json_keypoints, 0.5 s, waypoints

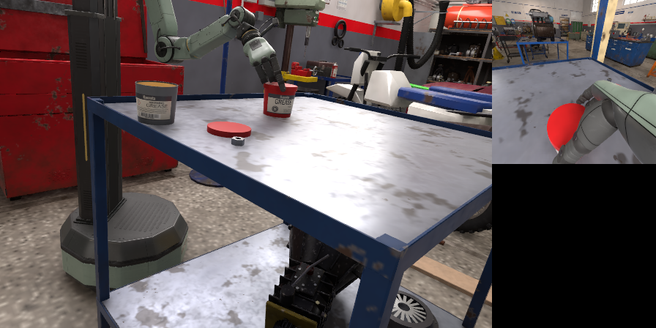R 627 -345 978, 53 3 -85, 6 -100 0, 83, tips 20 -14 147, 20 125 148, 8 53 89, -13 48 80. Camera 557 -1479 1092, -1 94 -33, 99 4 10
{"arm": {"points": [562.5, -349.2, 1079.1, 623.5, -293.8, 977.8, 629.7, -396.8, 977.7], "thumb": [19.7, -13.5, 147.3], "index": [19.5, 124.9, 148.2], "middle": [8.1, 52.7, 89.4], "ring": [-13.3, 48.1, 80.1]}}

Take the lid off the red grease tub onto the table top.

{"arm": {"points": [561.7, -349.7, 1078.7, 623.0, -298.7, 977.4, 628.6, -392.8, 977.3], "thumb": [19.7, -8.5, 149.3], "index": [19.5, 113.9, 150.2], "middle": [8.3, 52.8, 89.7], "ring": [-13.3, 48.1, 80.0]}}
